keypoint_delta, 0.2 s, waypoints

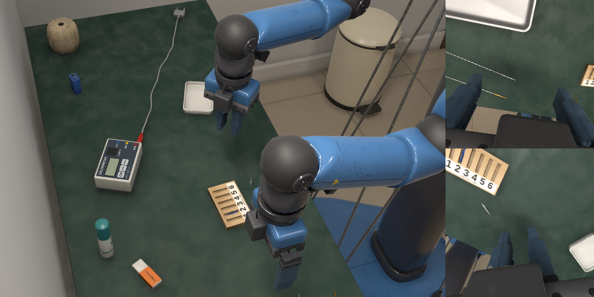R 53 876 843, 0 100 1, -88 -1 47, 22. L 114 822 510, 0 100 0, -32 0 95, 94. Camera 998, 3 75 66, 100 -5 0

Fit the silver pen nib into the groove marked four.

R548563474504500509496500488 L500500500
